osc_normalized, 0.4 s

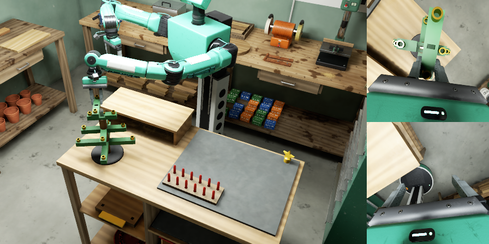R 462 -282 316, 0 0 -100, 0 -100 0, 110. L 791 57 320, 19 25 -95, 80 -60 1, 29. Base. Camera 1456 1347 1319, -54 -56 -62, -73 68 2

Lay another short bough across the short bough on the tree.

[-0.001, 0.000, 0.000, 0.000, 0.000, 0.000, -1.00, -0.095, 0.032, -0.149, -0.002, -0.009, 0.012, 0.64, 0.000, 0.000, 0.000]
